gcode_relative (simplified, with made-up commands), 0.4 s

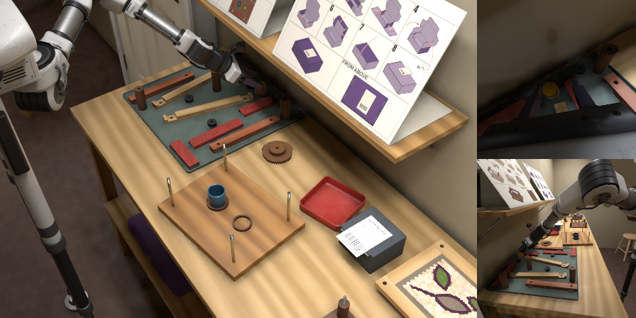R 879 -31 887, 72 -24 -65, -33 -95 -2, 56. Base. Camera 49 -1279 2018, 37 61 -70, 83 -55 -4

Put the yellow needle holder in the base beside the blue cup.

G91 G1 X22.9 Y14.4 Z-17.7 A-0.1 B0.1 C-2.4 S56.0
